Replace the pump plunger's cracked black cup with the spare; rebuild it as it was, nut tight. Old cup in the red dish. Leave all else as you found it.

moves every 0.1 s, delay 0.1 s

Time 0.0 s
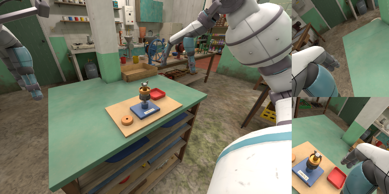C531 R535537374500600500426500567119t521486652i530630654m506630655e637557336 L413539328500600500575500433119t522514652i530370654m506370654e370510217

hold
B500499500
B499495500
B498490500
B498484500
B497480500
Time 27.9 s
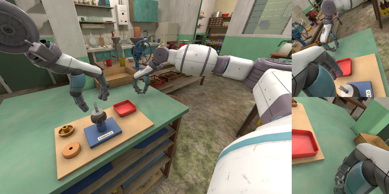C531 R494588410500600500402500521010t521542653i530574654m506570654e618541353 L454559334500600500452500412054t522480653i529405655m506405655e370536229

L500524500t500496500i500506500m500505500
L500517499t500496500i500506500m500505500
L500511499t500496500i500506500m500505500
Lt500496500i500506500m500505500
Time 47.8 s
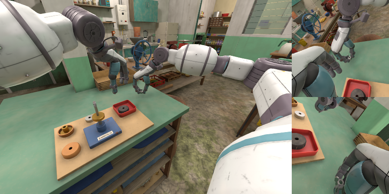C531 R494587410500600500402500521010t521541653i530574654m506570654e618541353 L468551365500600500475500403076t521491653i530394655m505393655e389523255

L472478457500496500500e474488463
L468490453499495500500e471494457
L468497452499496500500e471499454
L468500452499497500500
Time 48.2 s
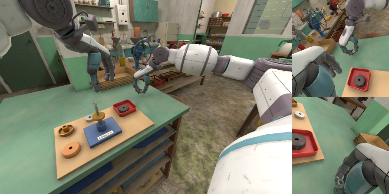C531 R495587410500600500402499521010t521541653i530574654m506570654e619541353 L456545347500600501481501402077t521491653i530394655m505393655e377520238

L468501451499497500500
L467503451499496500500e476507449
L468506451499496500500e478508447
L470515454499497500500e481512448
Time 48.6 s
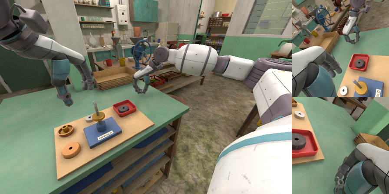C531 R495587410500600500402499521010t521541653i530574654m506570654e619541353 L442546327500600501486501401077t521491653i530394655m505393655e366523216

L473528459498497499500e484519452
L480541470e488525462
L487551481499499500500e491529472
L494555492e495530485
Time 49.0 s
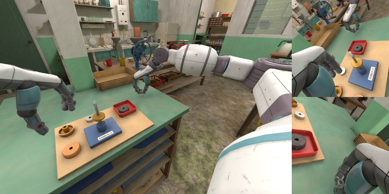C531 R495587410500600500402500521010t521541653i530574654m506570654e619541354 L433562313500600501489501401077t521491653i530394655m505393655e360534199

L498553497e497529492
L500541500e499523497
L501528500e499517498
L500513500e500507499
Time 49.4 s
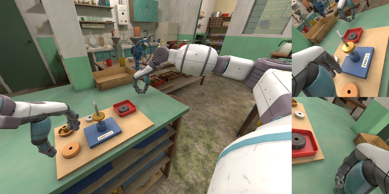C531 R495587410500600500402500521010t521541653i530574654m506570654e619541353 L433579312500600500489500401077t521491653i530394655m505393655e360543197

L500505500
hold
hold
hold
L500509500t500496500i500501500m501502500
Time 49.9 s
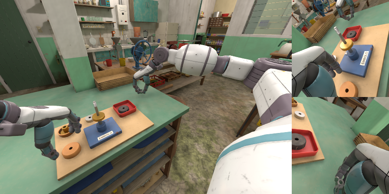C531 R495587410500600500402500521010t521541653i530574654m506570654e618541353 L432581313500600500489500401077t521491653i530394655m505393655e360544197

L501518500t500492500i500504500m501505500
L501524500t500493500
L501522501t500495500i500505500m500505500
L500518500t500496500i500505500m500505500
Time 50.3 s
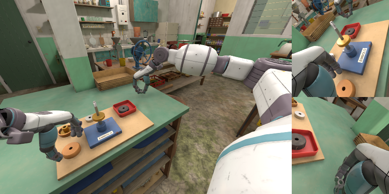C531 R495587410500600500402500521010t521541653i530574654m506570654e618541353 L433588313500600500489500401066t521484653i530397655m506398655e360550197

L500511500i500505500m500505500
Lt500497500i500505500m500506500
Lt500497500i500505500m500506500
Lt500497500i500505500m500506500
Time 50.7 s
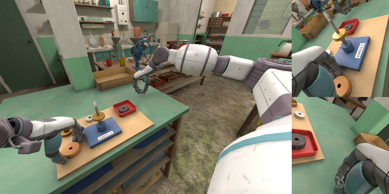C531 R495587410500600500402500521010t521541653i530574654m506570654e618541353 L433592313500600500489500401056t521480653i530403655m506404655e360551196

Lt500496500i500505500m500506500
Lt500501500i500506500m500500499
Lt500499500i500501500m500502499
Lt500495499i500502499m500502499
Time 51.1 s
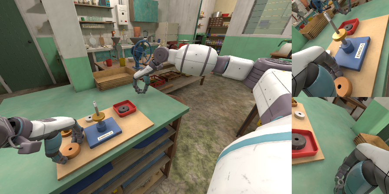C531 R495587410500600500402500521010t521541653i530574654m506570654e618541353 L433592313500600500489500401053t521481653i530408655m506407655e360551196

Lt501490499i500503499m500504499
Lt501489499i500505499
L500499500
L500492500i500506499m500505499e500492501
